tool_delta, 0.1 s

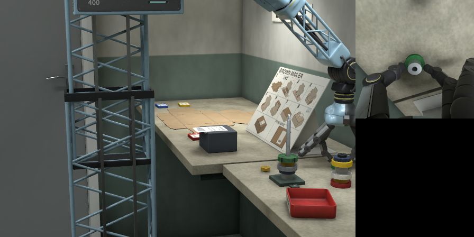R 518 470 1657, 0 100 0, -97 0 24, 45, tips 0 -35 175, 30 123 159, 0 33 178, -30 121 160. Base. Camera 511, 0 20 98, 100 1 0

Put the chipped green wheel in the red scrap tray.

R502501482500500500516t500490500i500503497m500510500r500504496 B500500500
